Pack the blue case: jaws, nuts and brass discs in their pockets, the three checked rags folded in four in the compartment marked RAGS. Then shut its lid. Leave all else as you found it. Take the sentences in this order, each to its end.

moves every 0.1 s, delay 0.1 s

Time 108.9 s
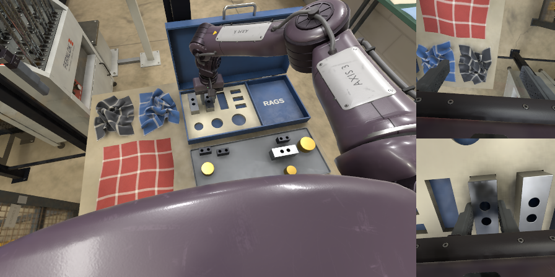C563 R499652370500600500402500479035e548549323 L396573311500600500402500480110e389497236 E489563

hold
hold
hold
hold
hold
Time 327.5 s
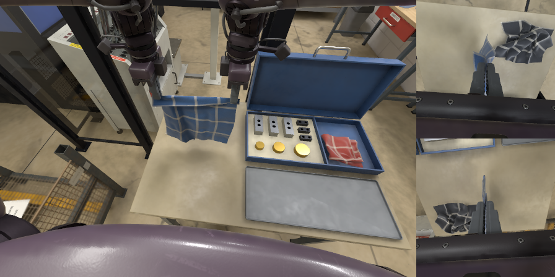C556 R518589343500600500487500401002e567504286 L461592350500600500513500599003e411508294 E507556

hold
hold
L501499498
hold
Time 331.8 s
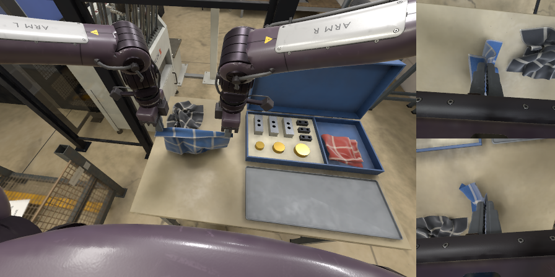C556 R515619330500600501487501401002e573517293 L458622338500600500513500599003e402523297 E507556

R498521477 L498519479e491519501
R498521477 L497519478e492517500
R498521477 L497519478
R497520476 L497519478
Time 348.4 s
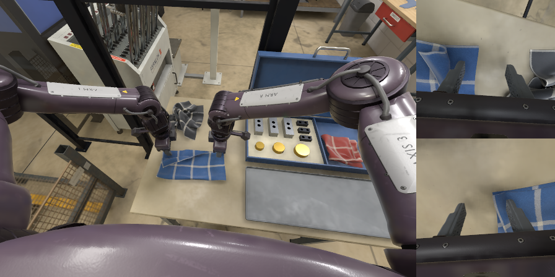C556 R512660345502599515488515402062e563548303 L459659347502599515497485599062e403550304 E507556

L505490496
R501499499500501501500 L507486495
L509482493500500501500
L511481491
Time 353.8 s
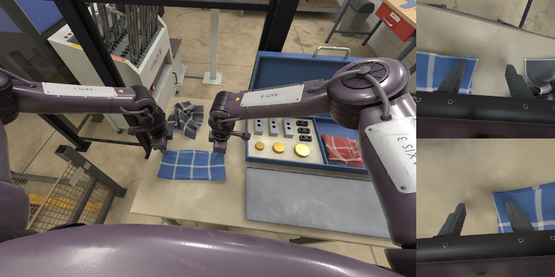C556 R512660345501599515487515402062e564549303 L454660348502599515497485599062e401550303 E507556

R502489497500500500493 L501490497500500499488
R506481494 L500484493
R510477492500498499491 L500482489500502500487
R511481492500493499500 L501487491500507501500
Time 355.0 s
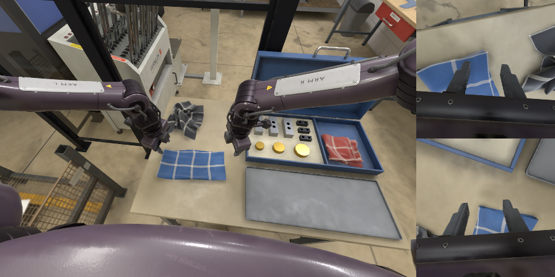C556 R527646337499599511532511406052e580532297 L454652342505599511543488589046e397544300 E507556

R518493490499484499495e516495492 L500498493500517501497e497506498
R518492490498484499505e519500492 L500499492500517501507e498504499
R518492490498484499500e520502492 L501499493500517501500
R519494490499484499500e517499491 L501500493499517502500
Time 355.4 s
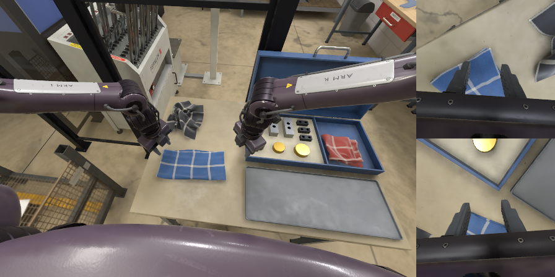C556 R534642333498600509554508417047e589531293 L454652339506599509565489575046e395545298 E507556

R519494490499484499497e515498491 L501499493499517501505
R519493490499484499500e515497490 L500498493499517501500
R518492490499484499500e515499490 L500498493500517501500
R518492490498484499500e514499490 L500500492500517501500e500503501
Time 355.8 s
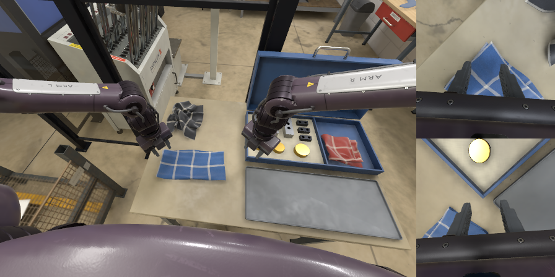C556 R542640329498600507574506433044e596529287 L454651336506600506583492555041e395544298 E507556

R518492491498485499497e514500490 L500500492499516501497e499507500
R518493490499484499500e515503489 L499499492499516502500e500504501
R518493490499484499500e515505489 L499499493500517502500
R519493490499484498500e512502490 L500499493499517501500
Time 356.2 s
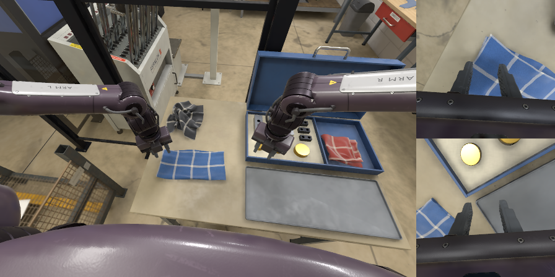C556 R550637325498600504588504453041e604530282 L454651334505600503594494532038e395545298 E507556

R518493490499484499500 L500499493499517501500
R517493491498486499500e510500490 L499499493500516501500
R515494492498487499497e510504491 L499499493500514501503
R513495493499489499500e507502493 L499499495499511501500
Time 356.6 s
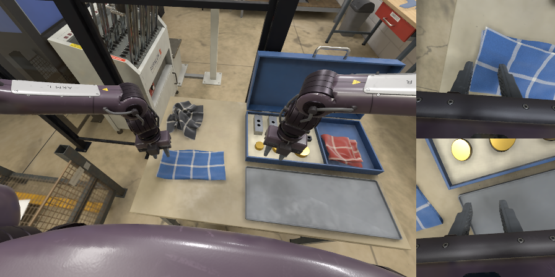C556 R558634321499600501597501474041e609530277 L453651331504600501600495507038e395544298 E507556

R510496494500491499500e505500495 L500500496499509501500e503503501
R507497495500494499500 L500500497500507500500e501505501
R505498497499496500500 L500500497500505500495e499505500
R503498498 Le501504501
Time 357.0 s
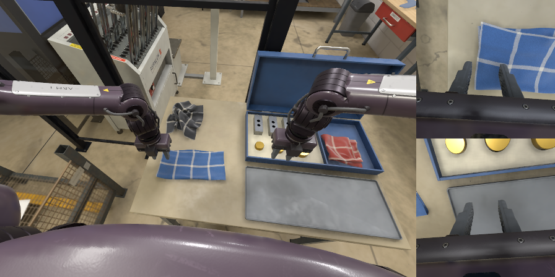C556 R562633319500600500599500486038e611530274 L453652330504600500600496494041e394546298 E507556

R501499499500499500500
L500499499500500500505
hold
hold
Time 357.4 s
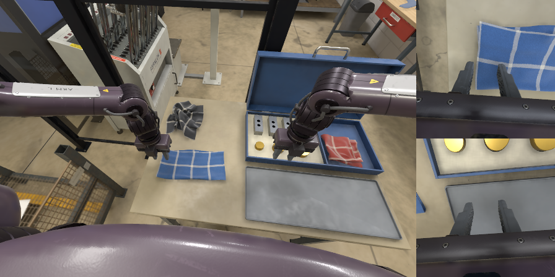C556 R562632319500600500599500488038e611530274 L453652329504600500600496493036e394546298 E507556

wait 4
R499500498
hold
hold
hold
L500501499
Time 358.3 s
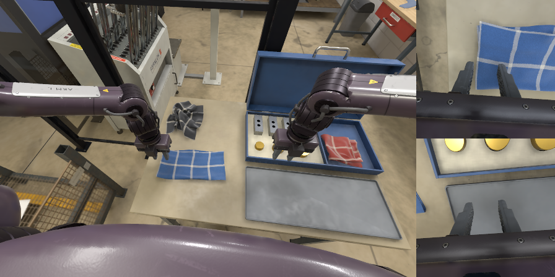C556 R562632319500600500599500488038e611530274 L453652329504600500600496493036e394546298 E507556

L500503499
L499507500
L499510501
L500511501500501500500
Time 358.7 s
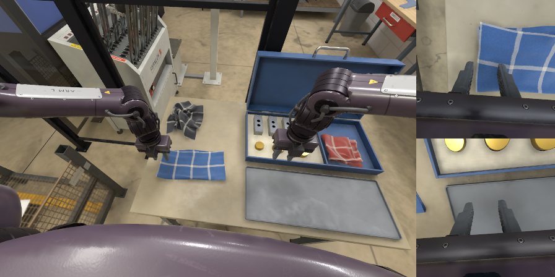C556 R562632319500600500599500488038e611530274 L453655330503600500600497493036e395547299 E507556

L500512501
L499511501501501501500
R500499499 L499508500
L500505499
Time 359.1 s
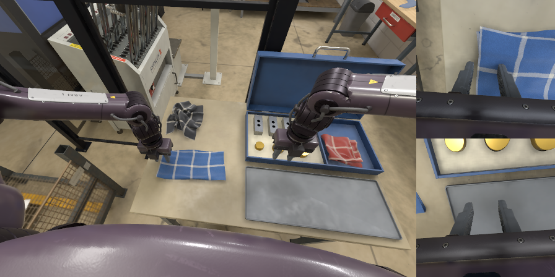C556 R562632319500600500599500488038e611530274 L453660331503600500600497492036e396550300 E507556

L500503499
hold
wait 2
L500500499
L500501499
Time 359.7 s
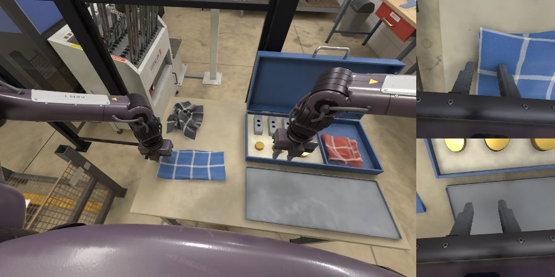C556 R562632319500600500599500488038e611530274 L453661331503600500600497492036e397550300 E507556

L500501499
L500501499
hold
L500500499
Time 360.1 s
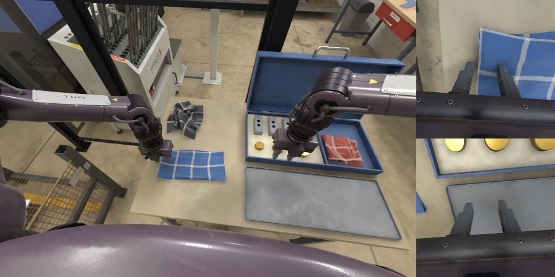C556 R562632319500600500599500488038e611530274 L453661331503600500600497492036e397551300 E507556

L500500499
L500501499
L500501499500500500495
hold
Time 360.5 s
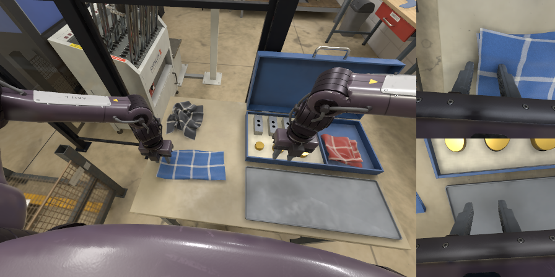C556 R562632319500600500599500488038e611530274 L453662331503600500600497492036e397551301 E507556

hold
L500501499500500500505
hold
hold
L500501499500500500495
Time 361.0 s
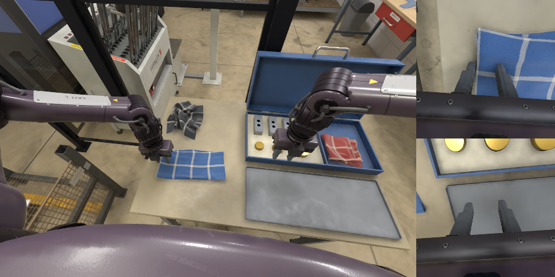C556 R562632319500600500599500488038e611530274 L453662331503600500600497491032e397551301 E507556

L501502499
L502501499500500500496
L502501499
L502501499500500501495
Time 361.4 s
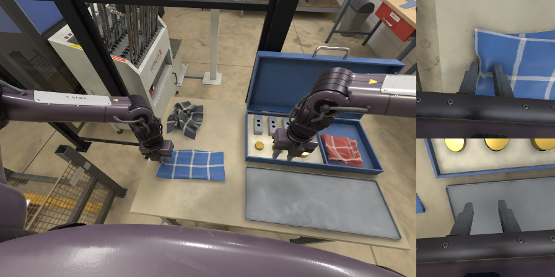C556 R562632319500600500599500488038e611530274 L454662331503600500600497491023e397551301 E507556

L502502498
L502502498500500500495
L503501498
L502502498500500500497
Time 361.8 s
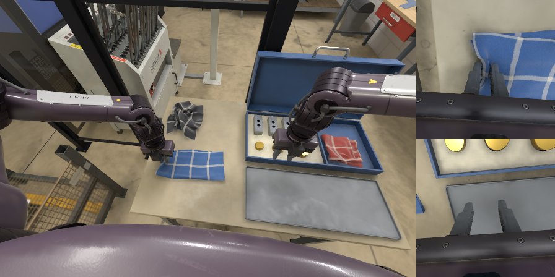C556 R562632319500600500599500488038e611530274 L455662331503600500600497491013e398551302 E507556

L502502499
L502502498500500500496
L503501498
hold
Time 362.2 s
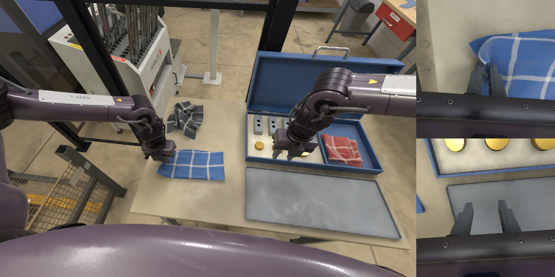C556 R562632319500600500599500488038e611530274 L456662331503600500600497491009e399551302 E507556

L503502499
hold
hold
hold
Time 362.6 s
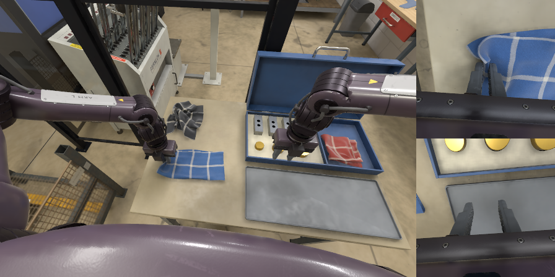C556 R562632319500600500599500488038e611530274 L457662331503600500600497491009e399551302 E507556

L502499498
L505495498500499501500
L509490499500499502500
L513484499500499502500
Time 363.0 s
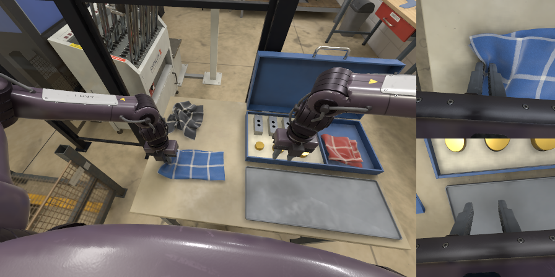C556 R562632319500600500599500488038e611529274 L459660330502600500600498492008e401551303 E507556

L517480498500499502500
L518477498500498502500
L519476498501498503500
L520476498500498503500
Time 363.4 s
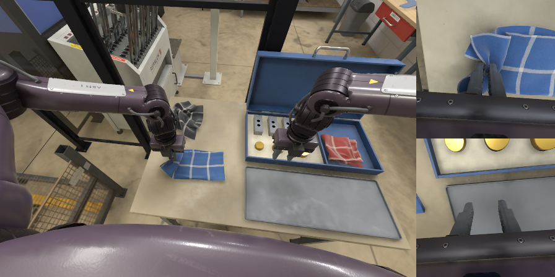C556 R562632319500600500599500488038e611529274 L467650330498600500600502495008e406547307 E507556

L520476498500498503500
L520476498500498503500e523486510
L520476498500499503500e526479509
L521478499500499503500e531474508
